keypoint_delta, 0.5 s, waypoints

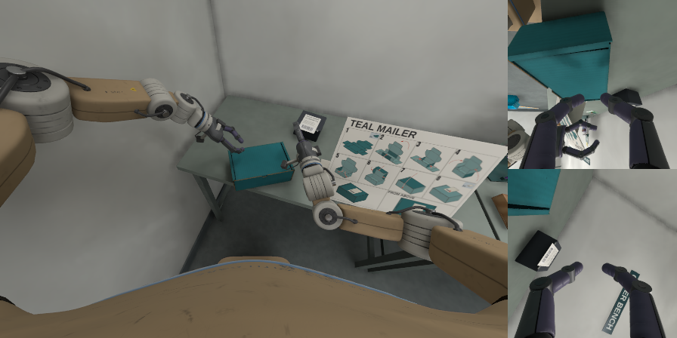R 157 413 453, -6 5 100, -46 -89 2, 29, tips 0 -23 146, 0 22 146. L -49 466 434, 66 74 10, -12 -3 99, 24, tips 0 20 146, 0 -20 147. Base. Head 0 55. Camera 604, 0 82 57, 100 0 0

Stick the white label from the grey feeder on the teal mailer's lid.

R518517570527559474573562499t500501500i500499501 L500500500500500496499500505t500499500i500503500 B500500500
